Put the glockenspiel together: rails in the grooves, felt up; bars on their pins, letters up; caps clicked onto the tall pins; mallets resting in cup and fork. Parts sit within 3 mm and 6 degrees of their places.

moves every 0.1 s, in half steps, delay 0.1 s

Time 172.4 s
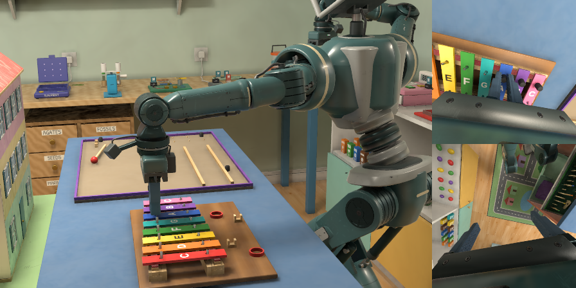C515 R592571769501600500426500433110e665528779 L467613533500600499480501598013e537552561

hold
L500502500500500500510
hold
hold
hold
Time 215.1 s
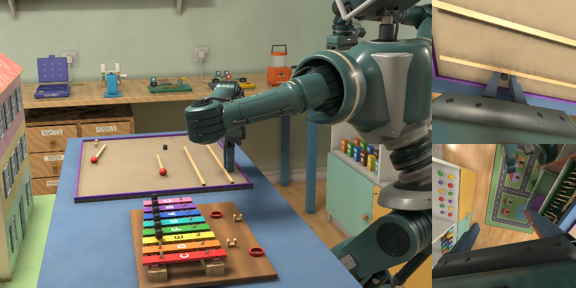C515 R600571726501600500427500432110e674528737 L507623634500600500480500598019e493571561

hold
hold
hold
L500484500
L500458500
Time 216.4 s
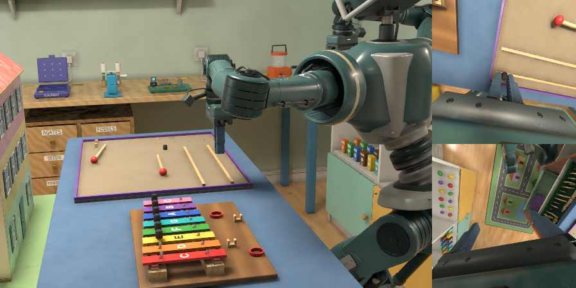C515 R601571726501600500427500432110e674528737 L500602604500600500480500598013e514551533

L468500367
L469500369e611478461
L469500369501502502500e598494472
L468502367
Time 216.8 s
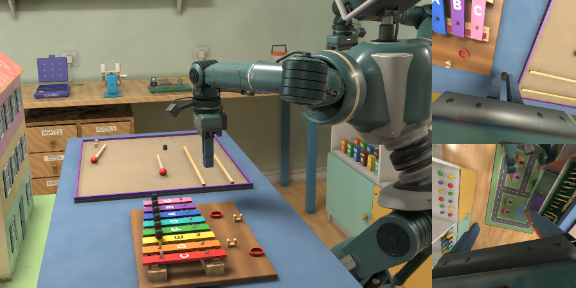C515 R601571726501600500427500432110e674528737 L493602575501600500480500598013e541542520

L468502367
L469500369
L469500369e526508495
L468500367e513514495
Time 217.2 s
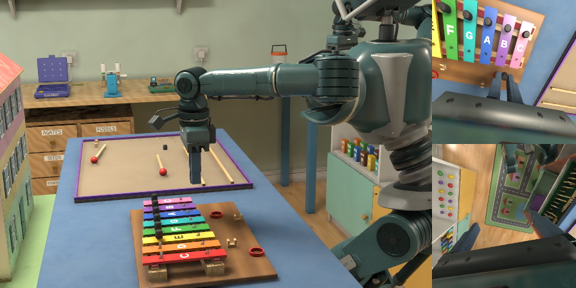C515 R600571726500600500427500432110e674528736 L487602547500600501480499598013e555541518

L468500367
L467500370
L469500375
L472502383496502501500
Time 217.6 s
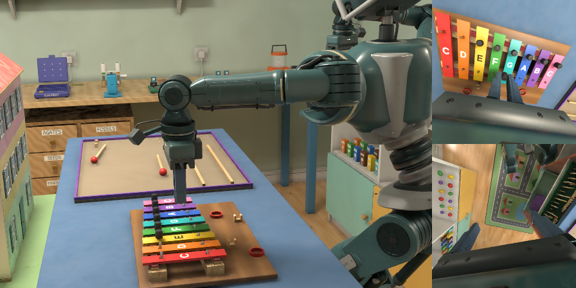C515 R600571726500600500427500432110e674528737 L480602515501600501480499598013e555544517

L473504397e465518502
L477508415
L481514439
L487518462
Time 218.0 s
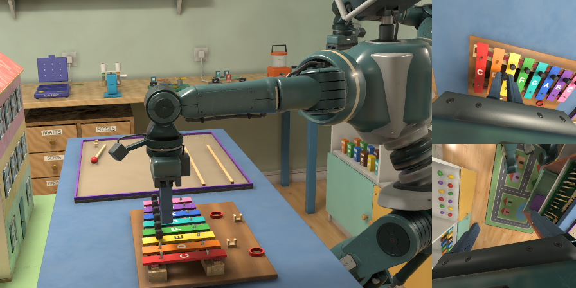C515 R600571725500600500427500432110e674528737 L476603497500600501481499598013e549546517

L492518484
hold
L496502501
hold
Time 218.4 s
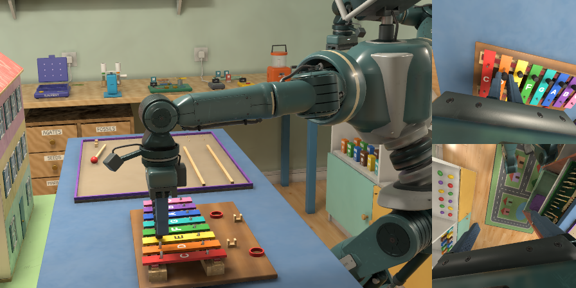C515 R600571726500600500427500432110e674528737 L475606494500600500481500598013e546548518

hold
hold
L500508500
L500516500499500498500
L499518498
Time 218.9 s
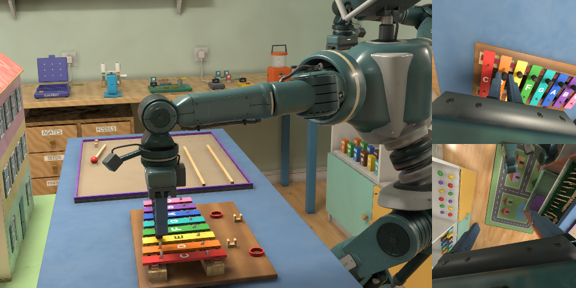C515 R601571726501600500427500432110e674528737 L475607494500600500481500598013e546548518

L497514499
L500512500
L500510500
L500508500
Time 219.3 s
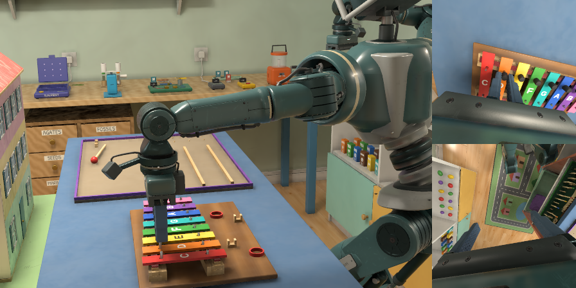C515 R600571726501600500427500432110e674528737 L474610494501600500481501598013e545549518

L500508500
L500508500
L498510501
L498508501
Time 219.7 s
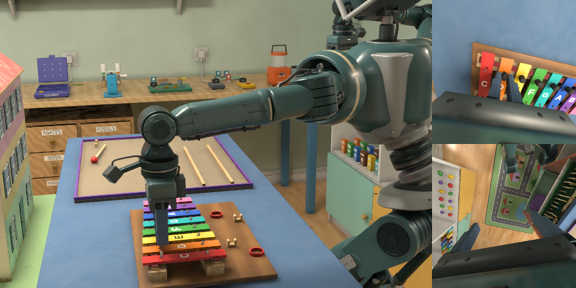C515 R601571726500600500427500432110e674528737 L475612494501600500481501598013e545550518

L498506501498500501500
hold
hold
hold
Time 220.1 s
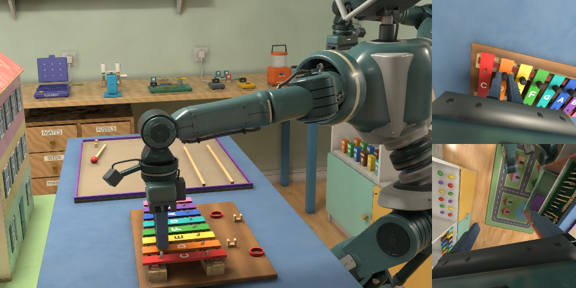C515 R601571726500600500427500432110e674528737 L475613494501600499481501598013e545550518

L498500501500500500510
hold
hold
hold
L501486502
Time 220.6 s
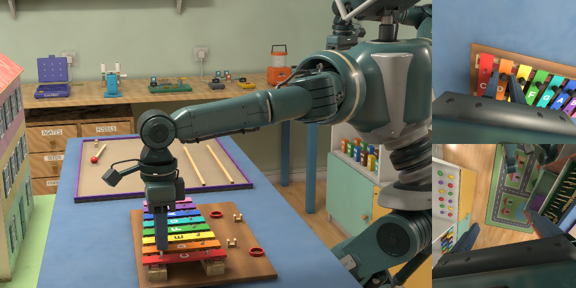C515 R600571726501600500427500432110e674528737 L474613494501600499481501598023e545550518

L501462502
L498446526
L495446565e517480500
L492460598e515488499
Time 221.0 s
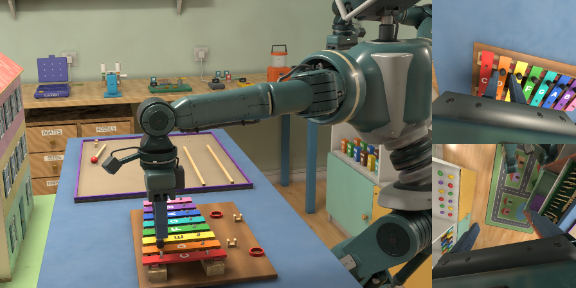C515 R600571725501600500427500432110e673528737 L474605498501600499481501598023e547546518

L490480618e503488501
L489494627502500499500e497490503
L488500629e485492505
L489500631e473496507
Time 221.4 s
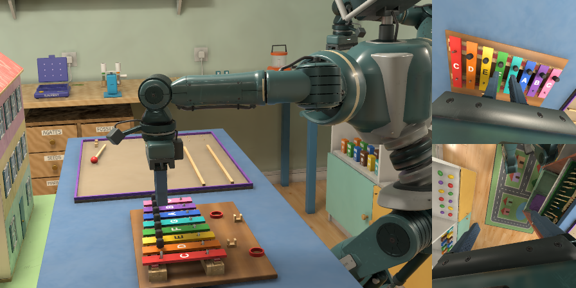C515 R601571726501600500427500432110e673528737 L472601520501600498481502598023e547544518

L487500632e461502509
L488500629e453508512
L488500629
L490500629502498499500
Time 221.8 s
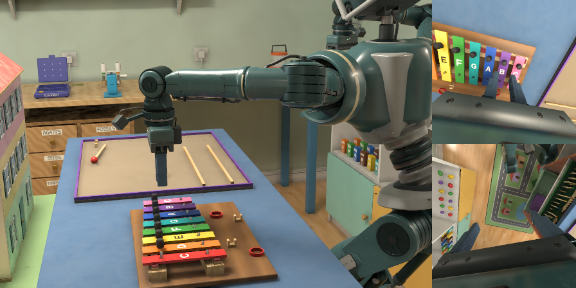C515 R600571726501600500427500432110e673528737 L469601551501600499481502598023e536544522

L488500629
L488500629
L488500629
L490500629
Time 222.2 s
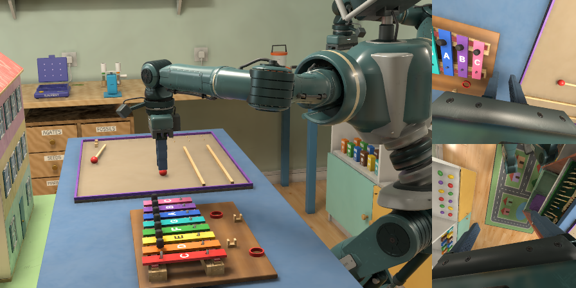C515 R601571725501600500427500432110e674528737 L467601576500600499480501598023e524547527

L490500629
L488500629
L488500629
L490500629
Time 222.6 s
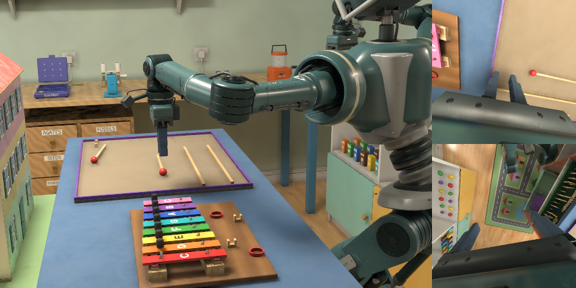C515 R600571726501600500427500432110e674528737 L464601607500600499480501598023e500560547

L490500629e436536609
L488500629e447528616
L488498629e458522621
L490502629
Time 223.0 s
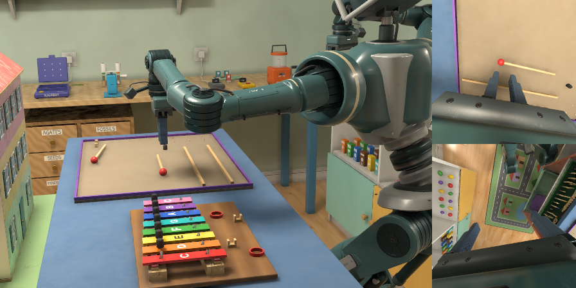C515 R601571725501600500427500432110e673528736 L462601631500600499480501598023e491565565

L491500630e478496624
L491500630e489486620
L488498629
L488502623
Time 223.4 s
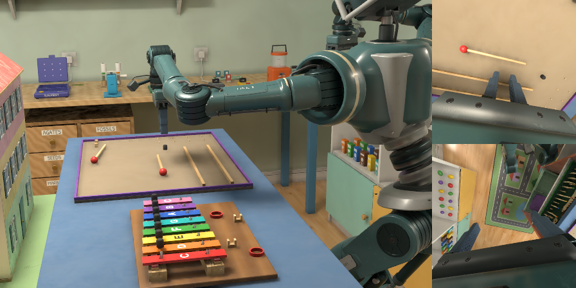C515 R600571726501600500427500432110e673528737 L459601663501600499480501598023e485565599

L491504613
L492508598
L492516579
L492524556
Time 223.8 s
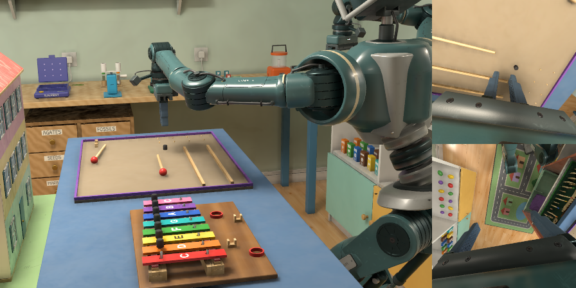C515 R601571726501600500427500432110e673528737 L457602684501600499480501598023e489562618

L493528530
L496524512
L499514503
hold
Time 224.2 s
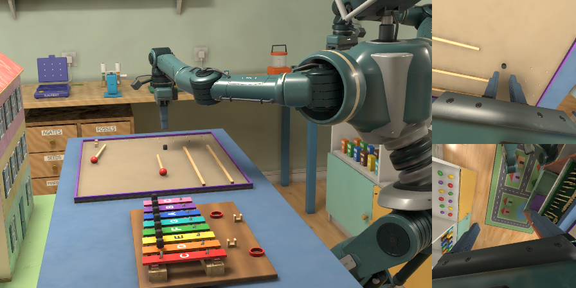C515 R600571726501600500427500432110e673528737 L457607691500600499480501598023e493562627

hold
hold
hold
L500524500500500500503
